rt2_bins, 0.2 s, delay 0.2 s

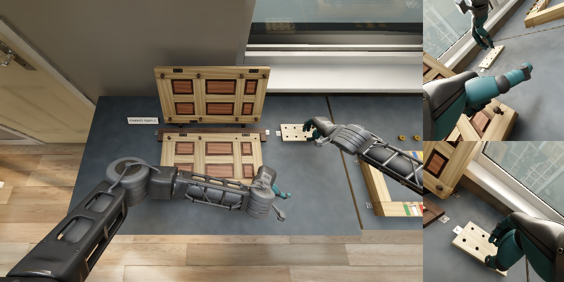R 522 -410 81, 0 0 -100, 100 0 0, 27, tips 15 26 124, 24 67 125, 6 68 125, -10 40 66. L 325 -200 63, 1 0 -100, -85 53 -1, 0, tips 109 -41 66, 20 -42 64, 6 -41 64, -10 -38 58. Base. Head 0 69. Camera 216 0 786, 36 0 -93, 0 -100 0

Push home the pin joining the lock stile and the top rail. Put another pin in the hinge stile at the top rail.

0 144 111 117 128 128 128 183 128 128 128 128 128 128 128 128 128 128 128 128 128 128 128 128 128 128 255 128 128 128 128 128 128 128 128 128 128 128 128 128 128 128 128 128
